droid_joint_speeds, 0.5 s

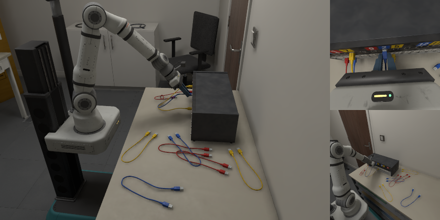R joints -24 10 126 -65 15 81, 558 164 118, 64 3 -77, 5 -100 0, 12. Torso joints 370. Base. Camera 629 -1067 745, -13 85 -51, 99 15 -1

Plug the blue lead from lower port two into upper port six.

[0.01, 0.02, -0.03, 0.03, 0.00, -0.04, 1.00, 0.000, 0.000, 0.000, 0.000]
